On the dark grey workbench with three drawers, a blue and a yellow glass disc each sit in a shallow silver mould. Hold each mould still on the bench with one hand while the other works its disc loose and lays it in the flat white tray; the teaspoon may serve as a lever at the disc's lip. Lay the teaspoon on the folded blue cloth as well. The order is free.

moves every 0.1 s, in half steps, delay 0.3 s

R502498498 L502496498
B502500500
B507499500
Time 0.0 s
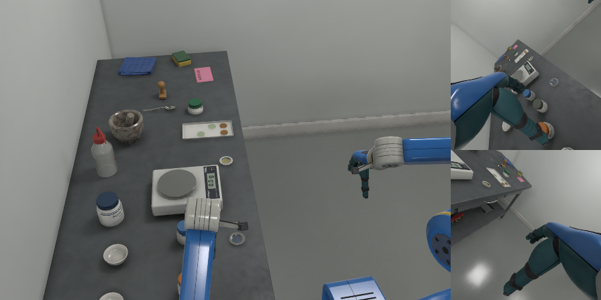C540 R596749510500600500486500599096t515488623i521606624m504606625e683695470 L488733445500600500514500401096t515512623i521394624m504394625e487743363

B513497500
B520496500
R505500505 L505498505 B526495501
B532494501
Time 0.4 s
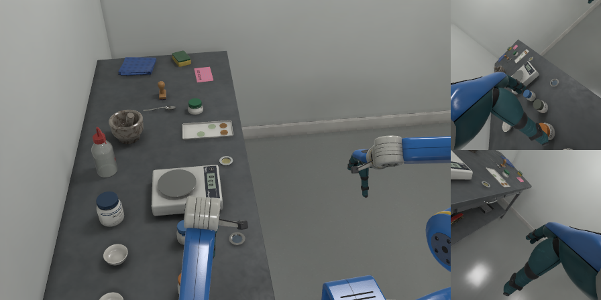C540 R596749512500600500486500599096t515488623i521606624m504606625e683695473 L488733447501600500514500401096t515512623i521394624m504394625e487742367

B539493500
B544493500
B549492501
B554490501
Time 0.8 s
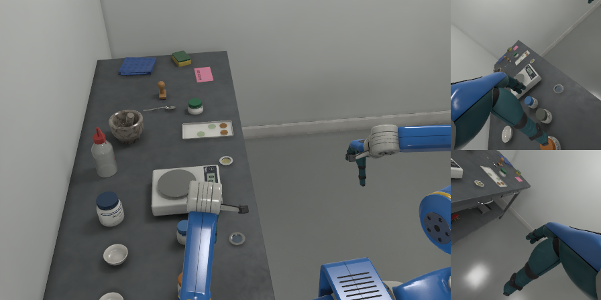C540 R597749524500600500486500599096t515488623i521606624m504606625e684695483 L489733459500600500514500401096t515512623i521394624m504394625e488742376

B558489501
B562489501
B565489501
B566488501
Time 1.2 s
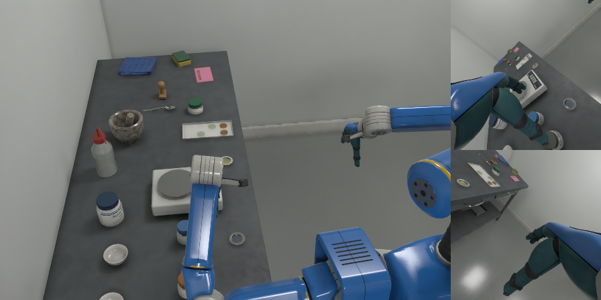C540 R597749547500600500486500599096t515488623i521606624m504606625e684695504 L489733482501600500514500401096t515512623i521394624m504394625e488742397

B569488501
B570488501
B569488501
B570487501
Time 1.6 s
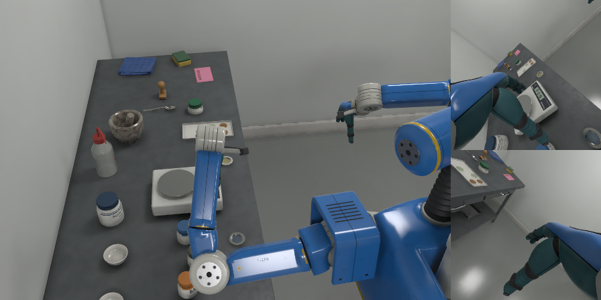C540 R598749581500600500485500599096t515488623i521606624m504606625e685695541 L490733515500600500515500401096t515512623i521394624m504394625e489742433

B570487501
B569488501
B565488501
B563489501
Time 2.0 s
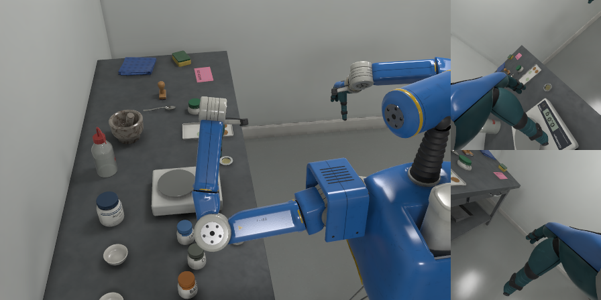C540 R598749612500600500485500599096t515488623i521606624m504606625e685695573 L491733546500600500515500401096t515512623i521394624m504394625e490743465

B561489501
B558490501
B553490501
B547492501
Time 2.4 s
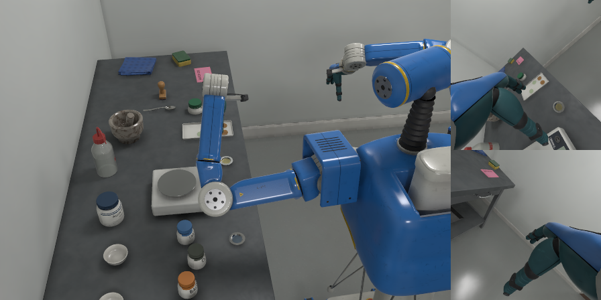C540 R599750641500600500485500599096t515488623i521606624m504606625e686695602 L491733574500600500515500401096t515512623i521394624m504394625e491743493

B543492500
B537493500
B531495501
B526496501
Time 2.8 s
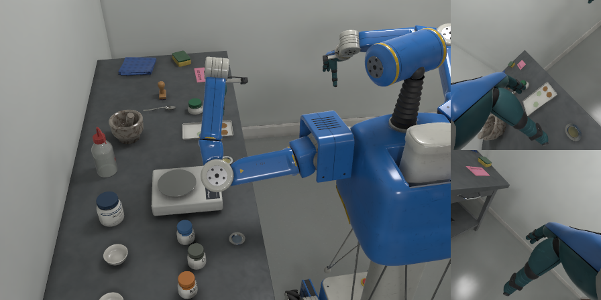C540 R599750663500600500485501599096t515488623i521606624m504606625e686695624 L492733597500600500515500401096t515512623i521394624m504394625e492743514

B518497500
B511498500
B505499500
B501499503
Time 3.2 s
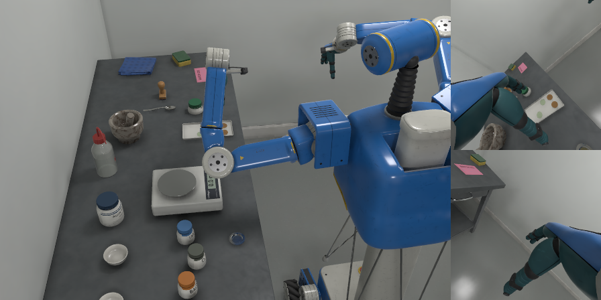C540 R599750675500600499484501599096t515488623i521606624m504606625e686695636 L492733608500600499515499401096t515512623i521394624m504394625e492743526

B500499508
B499499515
B499499522
B499499529
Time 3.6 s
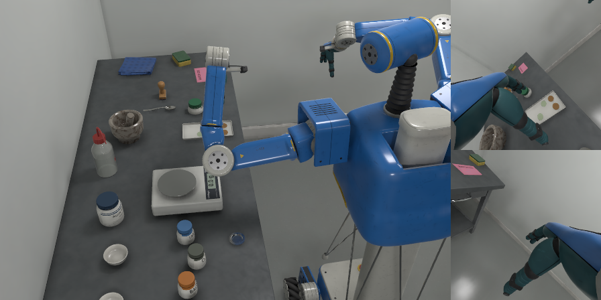C540 R598749675500600500484500599096t515488623i521606624m504606625e686695637 L491733608500600500516500401096t515512623i521394624m504394625e492743527

B499498536
B499498543
B499498548
B498497554
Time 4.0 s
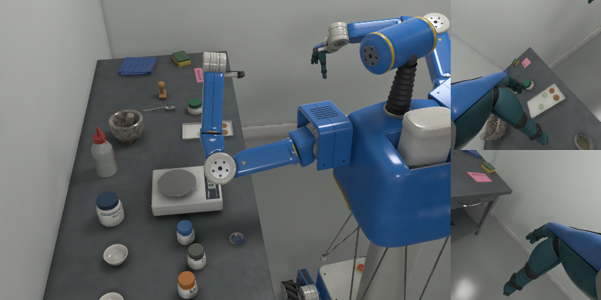C540 R585750672500600500475500597096t515488623i521606624m504606625e676695642 L486733595500600500525500403096t515512623i521394624m504394625e494743513

B498497558
B499497564
B498496569
B498496571
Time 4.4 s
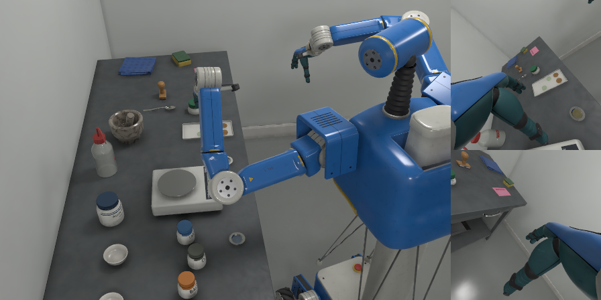C540 R565750663500600500459500591096t515488623i521606624m504606625e659695648 L479733571501600500540500409096t515512623i521394624m504394625e500743492

B498496575
B498496578
B498496579
B498496581
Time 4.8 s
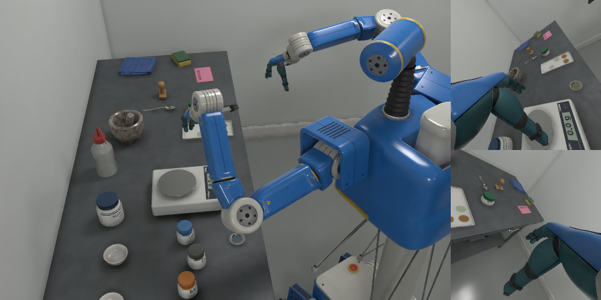C540 R542750648501600500443500582096t515488623i521606624m504606625e641695651 L476733541501600500557500418096t515512623i521394624m504394625e510743471

B498495583
B498495583
B498496583
B498496582
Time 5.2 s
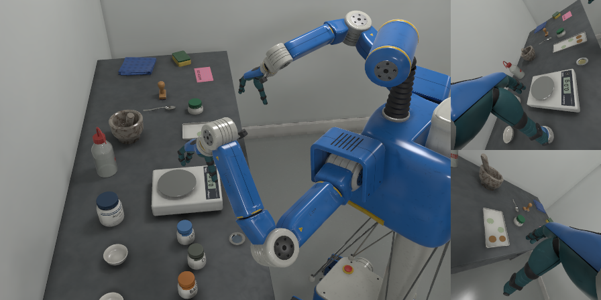C540 R516750619501600500422501563096t515488623i521606624m504606625e607695649 L481733498501600500578500437096t515512623i521394624m504394625e536743437

B498496580
B498496579
B498496575
B498496572
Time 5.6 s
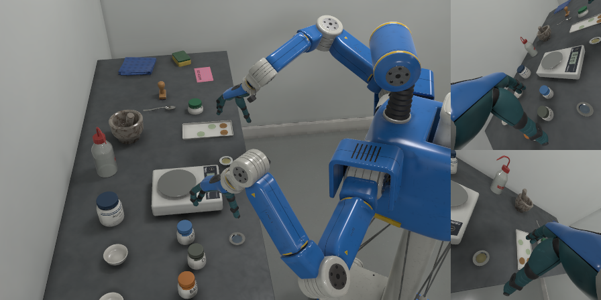C540 R500750587501600500409501542096t515488623i521606624m504606625e581695639 L497733461500600501591500458096t515512623i521394624m504394625e565743416

B498496569
B498496564
B499497559
B499497554
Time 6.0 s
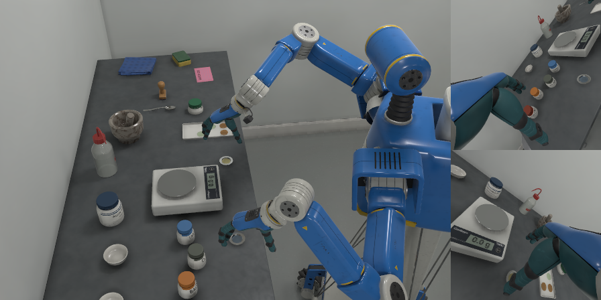C540 R493749556501600500402500520096t515488623i521606624m504606625e560695625 L518733433500600501598500480096t515512623i521394624m504394625e595743405

B499498548
B499498543
B499498536
B499498530
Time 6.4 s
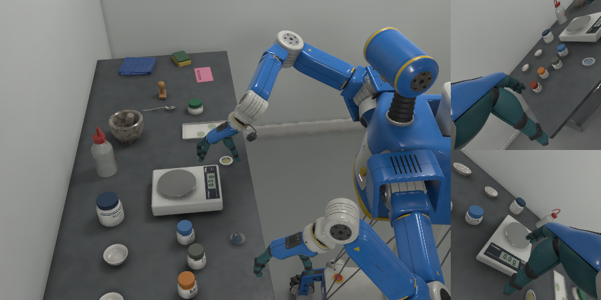C540 R492750533500600500400500503096t515488623i521606624m504606625e546695612 L537733415500600501600500497096t515512623i521394624m504394625e618743400

B499499523
B499499516
B500500509
hold
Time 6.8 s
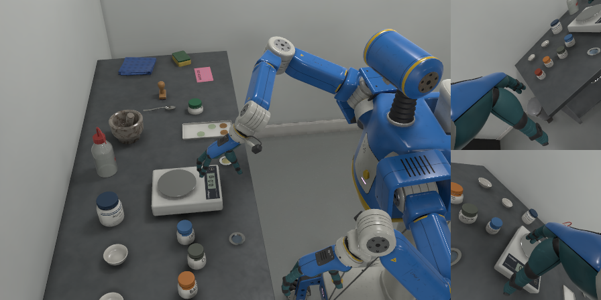C540 R493749520500600500400500494096t515488623i521606624m504606625e540695603 L550733407500600501600500506096t515512623i521394624m504394625e631743400

hold
hold
hold
hold
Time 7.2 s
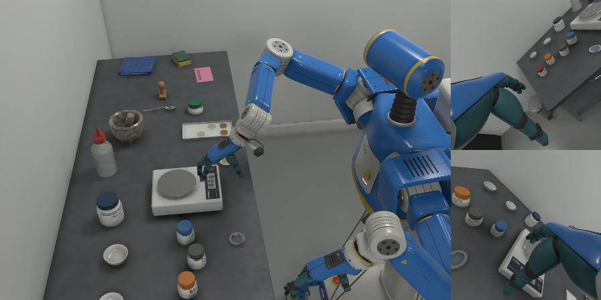C540 R494749517500600500400500492096t515488623i521606624m504606625e539695602 L552733406500600500600500508096t515512623i521394624m504394625e633743400

hold
Li498500500m500513500
Li496500500m500539491
Li495500500m501556468
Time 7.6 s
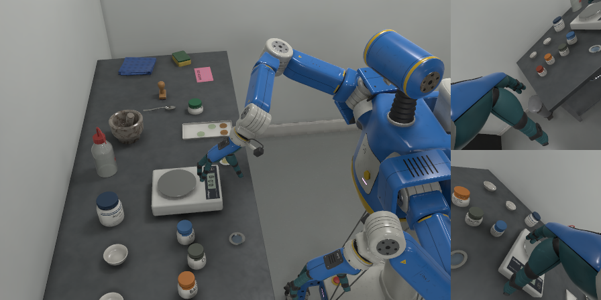C540 R494749517500600500400500492096t515488623i521606624m504606625e539695602 L552733406500600500600500508096t515512623i521394624m504394625e633743399

Lm502545454
Li498500500m502522461
Lm501505480
hold
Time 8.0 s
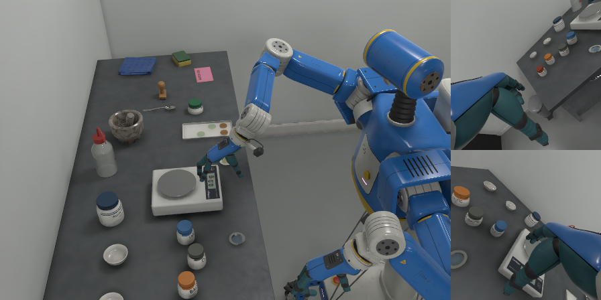C540 R494750517500600500400500492096t515488623i521606624m504606625e539695602 L552733406500600500600500508074t515512623i516395624m505451595e633743400

Lm500500498
hold
Ri498500500m500487500
Ri496500500m500461491
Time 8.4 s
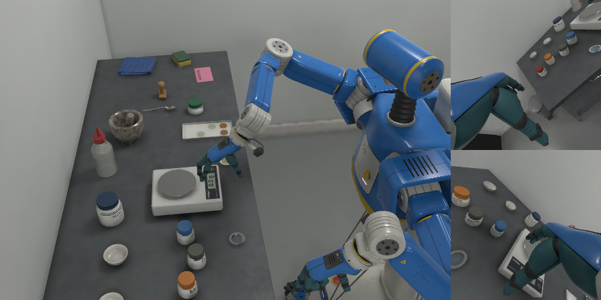C540 R494750517500600500400500492096t515488623i521606624m504606625e539695602 L552733406500600500600500508072t515512623i516395624m506456575e633743400

Ri495500500m501444468
Rm502455454
Ri498500500m502478461
hold
